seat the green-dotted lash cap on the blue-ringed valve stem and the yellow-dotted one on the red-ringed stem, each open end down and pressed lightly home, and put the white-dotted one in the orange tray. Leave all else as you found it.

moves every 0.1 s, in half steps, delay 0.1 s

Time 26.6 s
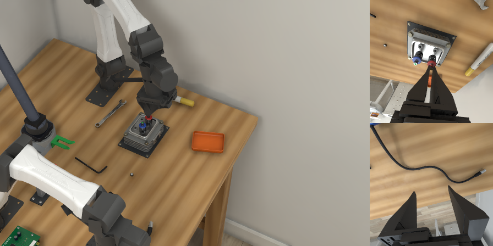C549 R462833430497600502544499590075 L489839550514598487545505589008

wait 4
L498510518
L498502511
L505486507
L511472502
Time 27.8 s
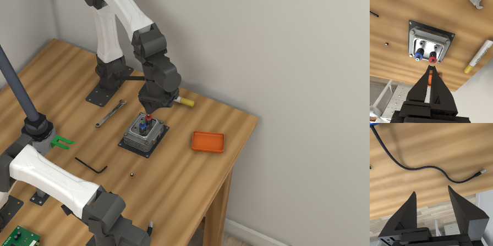C549 R462833430497600502544499590075 L490835549512599491545503589008

L499508503
L497510503
hold
hold
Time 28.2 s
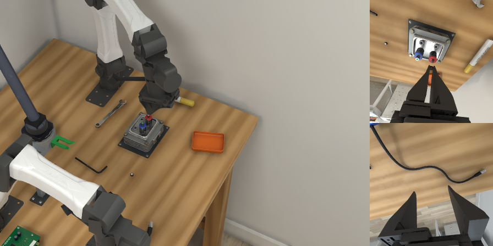C549 R462833430497600502544499590075 L490836549513599491546502589008

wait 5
L497504503
L496508506
L496510506
L495508504
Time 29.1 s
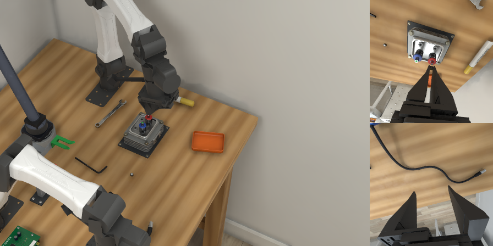C549 R462833430497600502544499590075 L489836549512599491546502589008

L497508503
L497508503
L495512504
L491516505
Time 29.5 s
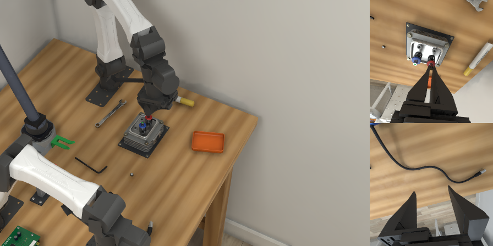C549 R462833430497600502544499590075 L489838550512599491546502589008

hold
L492516507
hold
hold
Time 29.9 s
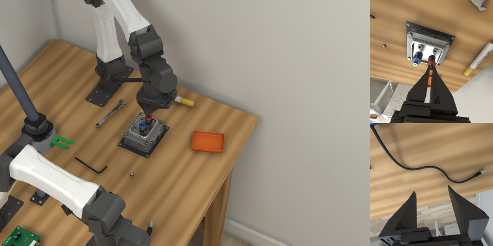C549 R462833430497600502544499590075 L488838550515598489546503589008

hold
L495514504
L498512501
L499512498
L501512497
L503514497
L503516497
hold
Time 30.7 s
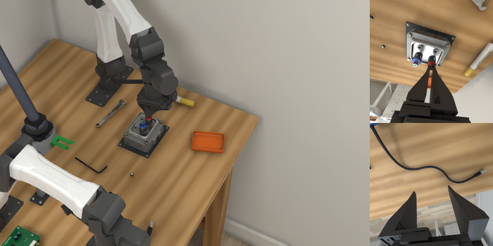C549 R462833430497600502544499590075 L489839550514599491545502589008

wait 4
L501504497
L502500499501500502514
hold
L500500500
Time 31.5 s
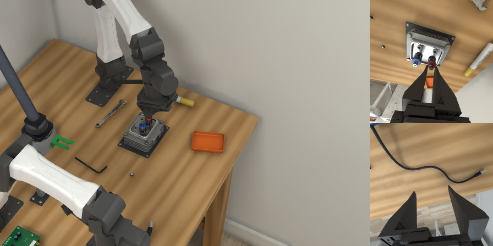C549 R462833430497600502544499590075 L489839550513599491545502589022

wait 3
L499482498503500501503
L497464493503500503507
L491458465504500505500
L483466434505500507503
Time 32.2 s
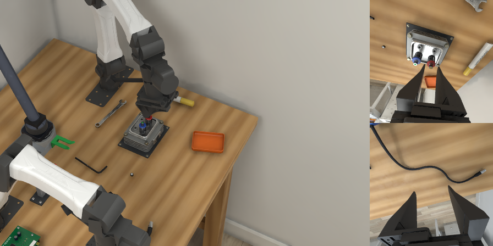C549 R462833430497600502544499590075 L488836550512599492545501589029

L478488410505500509500
L477508402505500509500
L474528399505500509500
L470540398505500509500
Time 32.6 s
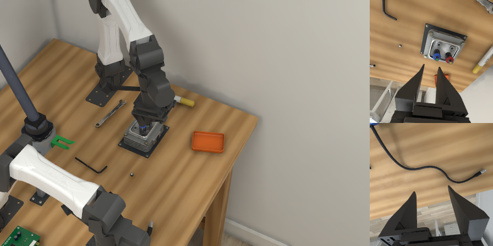C549 R462833430497600502544499590075 L485833536508600495545501589032

L469554403505500509500
L471564408505500509500
L476570426504500509500
L480570448504500509500
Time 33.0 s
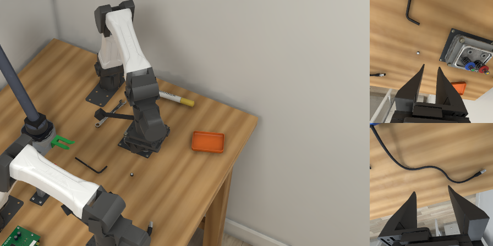C549 R462833430497600502544499590075 L480842519503600499546499589032

L484560470503500507500
L488548481502500506500
L492534486
L493528492
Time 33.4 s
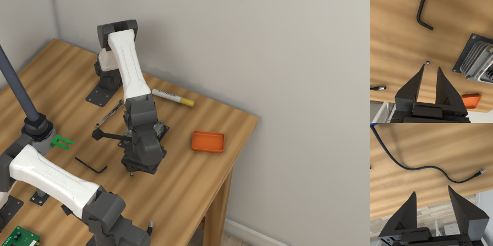C549 R462833430497600502544499590075 L478853512499600501546499589032

hold
hold
hold
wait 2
L499522503503498503490
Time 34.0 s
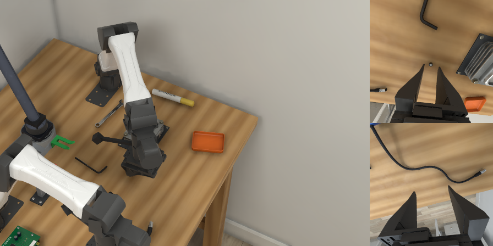C549 R462833430497600502544499590075 L478854511499600500546500589032

L503530501
L503532501
L503526501
L503520501
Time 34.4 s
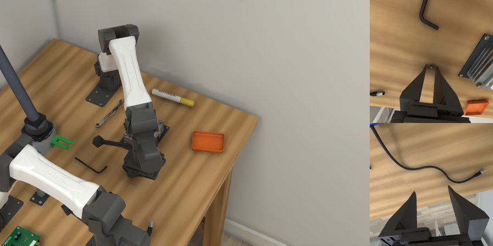C549 R462833430497600502544499590075 L478858511499600501546500589022

L503518503
L501516504
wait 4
L500514504503500501485
hold
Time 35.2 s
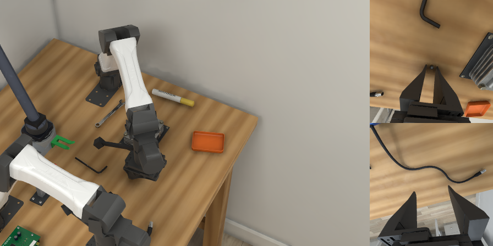C549 R462833430497600502544499590075 L479858510499600500545500589022

hold
L499514509505502502500
hold
L499514509505500502497
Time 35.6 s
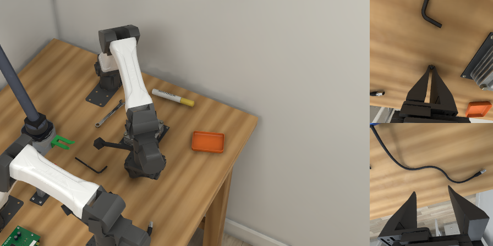C549 R462833430497600502544499590075 L479859510499600499545501589008

L499514509505500502504
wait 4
L502482512
L511454517
L539446528501500502500
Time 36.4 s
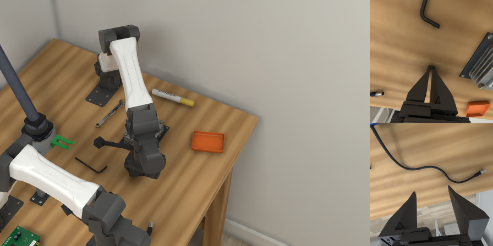C549 R462833430497600502544499590075 L479857511498600502545500589008

L570452538
L592458546490500497500
L600462554
L600470560493502498500
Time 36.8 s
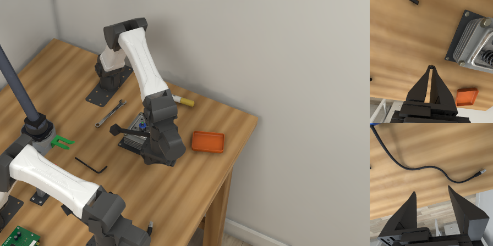C549 R462833430497600502544499590075 L492851518498600501545500589008

L599480563
L601492562496500501500
L603498557
L603508557496500501500
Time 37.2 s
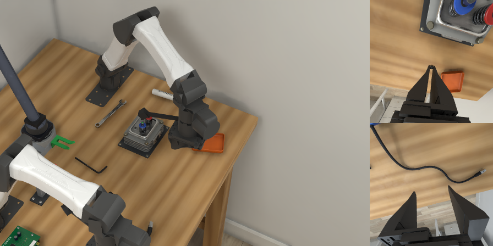C549 R462833430497600502544499590075 L511848530498600498545502589008

L600516556
L588520552499502503500
L576524542
L550524526499500503500
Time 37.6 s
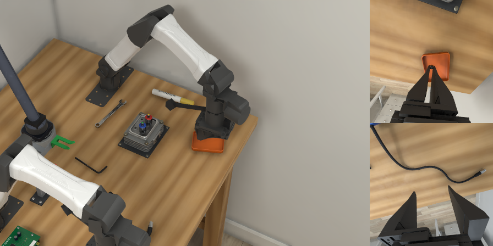C549 R462833430497600502544499590075 L528851539499600497545503589008

L529524515
L513518506
hold
hold
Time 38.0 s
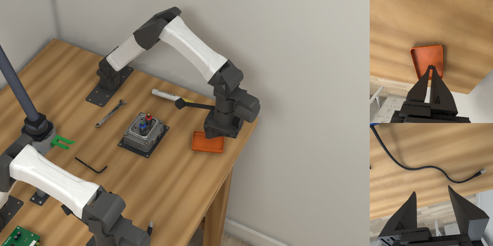C549 R462833430497600502544499590075 L533854542498600497545503589008

hold
L503522497
L504536494
L503538497
L501532502
